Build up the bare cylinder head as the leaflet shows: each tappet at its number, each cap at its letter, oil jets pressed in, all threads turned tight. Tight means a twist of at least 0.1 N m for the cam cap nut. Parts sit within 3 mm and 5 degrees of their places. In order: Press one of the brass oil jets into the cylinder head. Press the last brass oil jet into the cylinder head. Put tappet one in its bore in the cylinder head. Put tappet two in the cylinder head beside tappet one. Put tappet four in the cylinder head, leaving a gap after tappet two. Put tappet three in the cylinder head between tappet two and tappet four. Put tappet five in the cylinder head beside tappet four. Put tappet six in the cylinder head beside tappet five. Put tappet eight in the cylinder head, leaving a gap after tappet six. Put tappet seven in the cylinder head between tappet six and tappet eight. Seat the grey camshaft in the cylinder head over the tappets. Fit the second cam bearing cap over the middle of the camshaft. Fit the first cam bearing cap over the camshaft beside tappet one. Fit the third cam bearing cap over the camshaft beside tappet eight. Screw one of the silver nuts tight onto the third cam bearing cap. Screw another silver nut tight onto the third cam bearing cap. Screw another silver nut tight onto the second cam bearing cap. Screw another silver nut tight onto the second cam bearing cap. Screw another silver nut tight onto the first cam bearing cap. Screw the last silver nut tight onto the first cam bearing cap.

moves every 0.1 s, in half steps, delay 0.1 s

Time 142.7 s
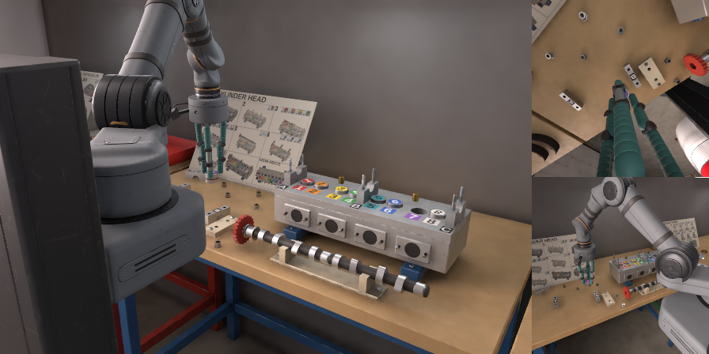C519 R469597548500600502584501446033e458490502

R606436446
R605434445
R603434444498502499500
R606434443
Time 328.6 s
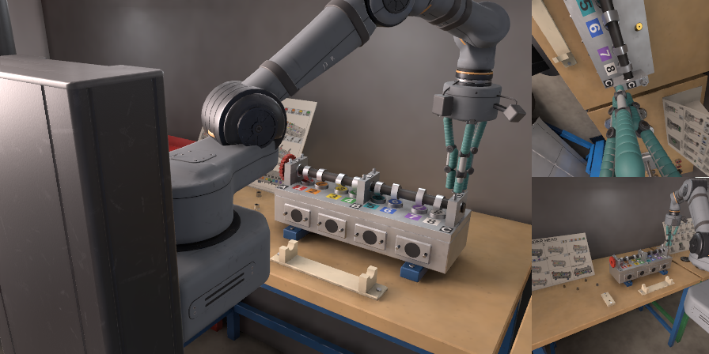C519 R599580472499600500521501598012e547492448

hold
R499502502
R499504502
R499506502
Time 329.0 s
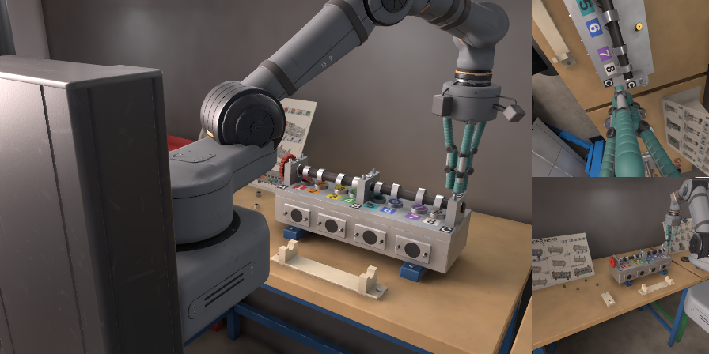C519 R598580472499600500521500598012e547492448

R499508502
R499510502
R500510500
R500510500
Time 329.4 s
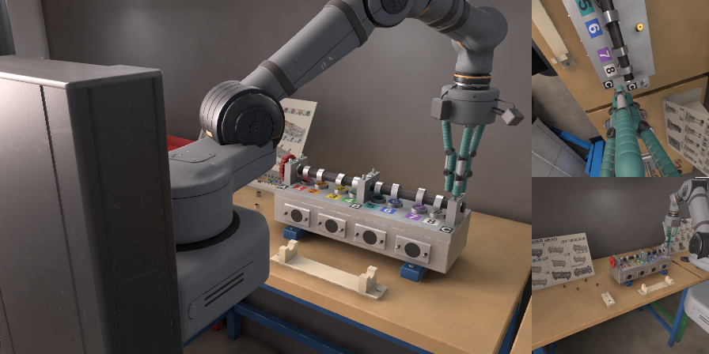C519 R598582472499600500521500598012e547492449

R500506500503500500500
hold
hold
R499502502499548502500
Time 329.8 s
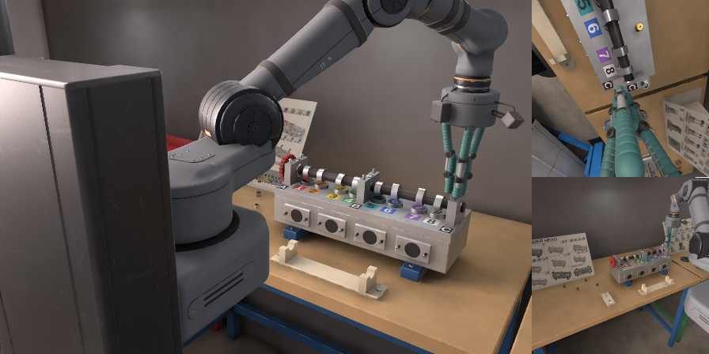C519 R598582472499600501521499598012e547492448

R499502502499596502500
R499502502500614500500
R499502502500618500500e492516506
R499502502500618500500
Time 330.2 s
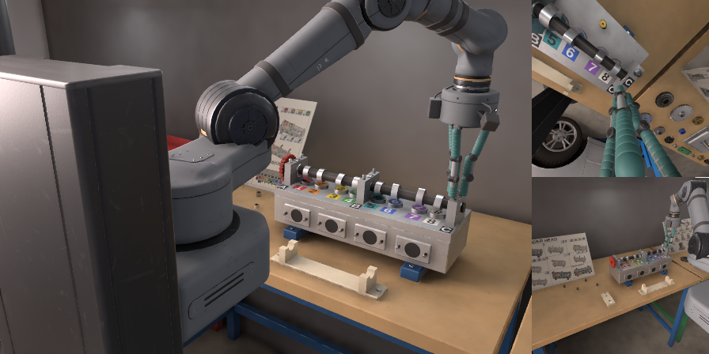C519 R598583472499600501578500563012e546493449

R499502502500616500500
R499502502502616501500
R499502502502616501500
R499502502500616500500e495520506
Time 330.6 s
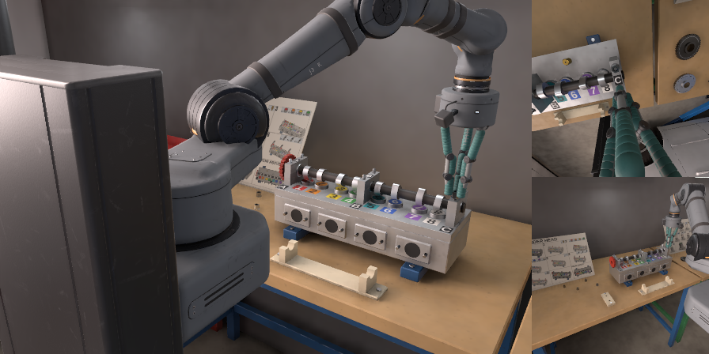C519 R598583472499600501598501480012e545496450

R497502500500616500500
R497502500500616500500
R497502500502616501500
R497502500502618501500
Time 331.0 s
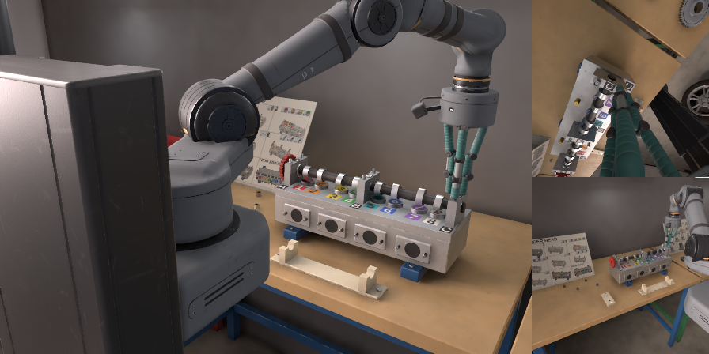C519 R598583472500600501548501412012e544500451

R497502500500618500500e496522505
R497502500500616500500
R497502500500616500500
R497502500500616500500
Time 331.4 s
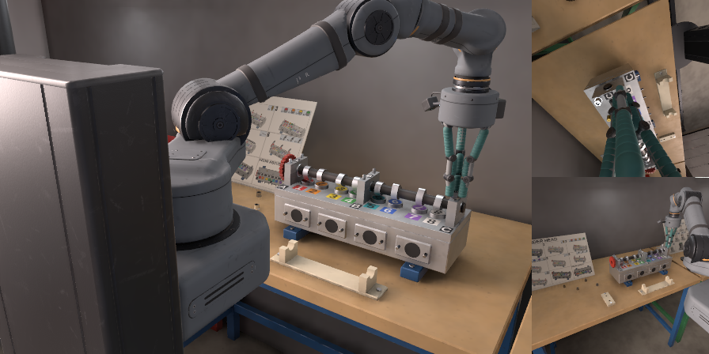C519 R598583472500600501463501407012e543503451

R497502500502616501500
R497502500500616500500e502524504
R497502500500616500500
R497502500500618500500
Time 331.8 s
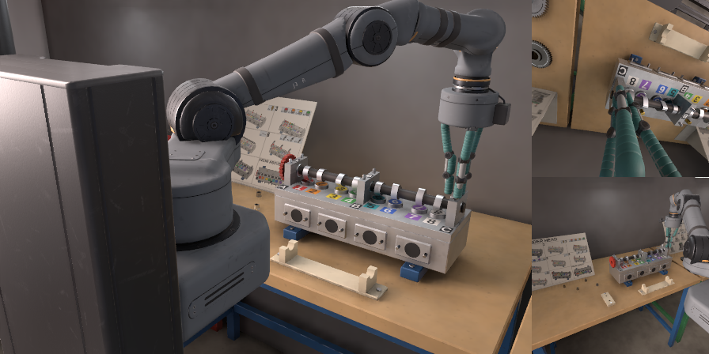C519 R598583472500600500405500469012e543507452

R497502500500618500500
R497502500502616501500e506526502
R497502500502616501500
R497502500499616502500
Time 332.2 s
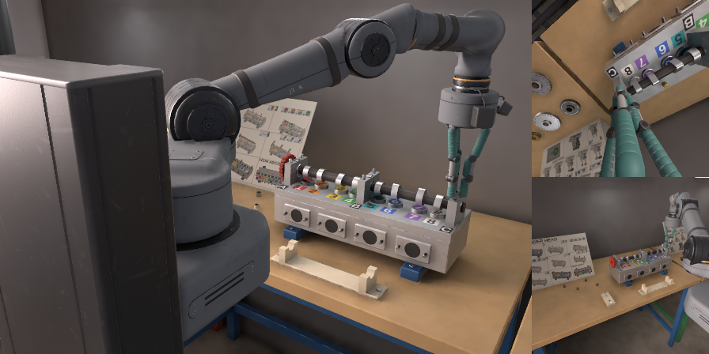C519 R598583472500600501415499553012e543512452

R497502500499610502510
R497502500500570500507
R498502499500520500500
R500500500500458500500
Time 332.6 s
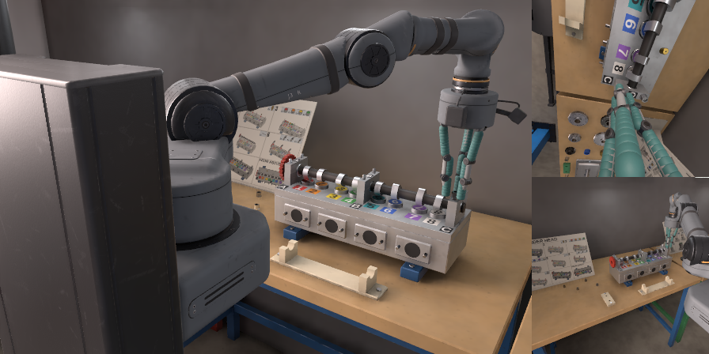C519 R598583472500600500464499593019e543516452

R503500500500408500500
R501500498500388500500e501484498
R500498500500384500500
R500500500500382500500
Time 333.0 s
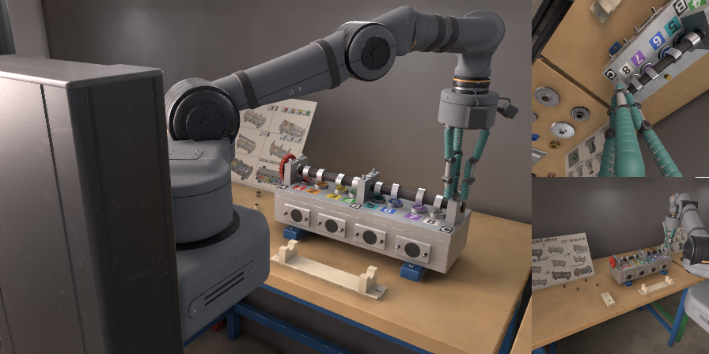C519 R598583472499600500414499551019e543513452

R500498500500384500500
R500500500500386500500
R500500500500384500500
R500500500500384500500e501486498
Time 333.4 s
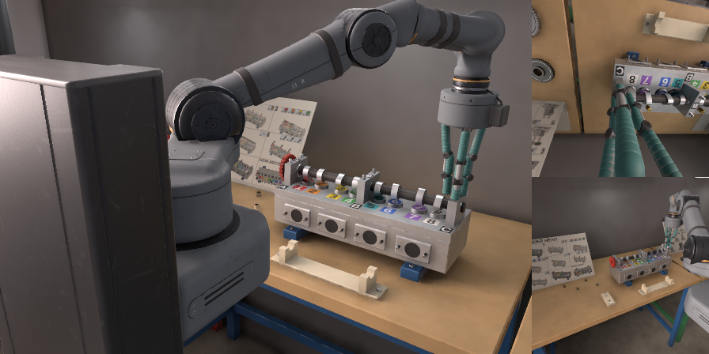C519 R598583472499600500406500467019e543508452

R500500500500384500500
R500500500500384500500
R500498500500384500500
R500498500502386501500
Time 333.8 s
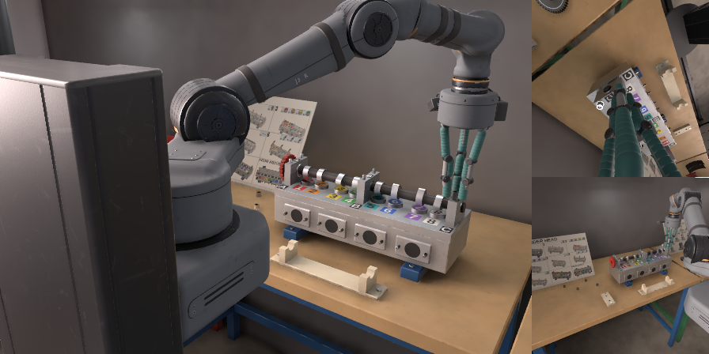C519 R598583472500600500465500406019e543504452

R500500500502384501500e504488495
R501500498500384500500
R500500500500384500500
R502500501500384500500
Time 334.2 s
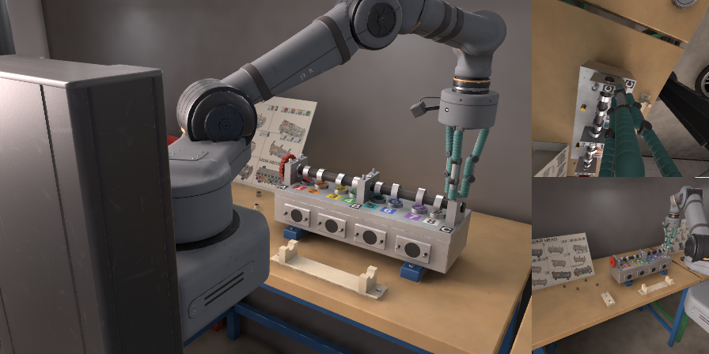C519 R598583472499600501549501413019e544501451

R500500500500384500500
R500500500500386500500e504492498
R500500500500384500500
R500500500500384500500
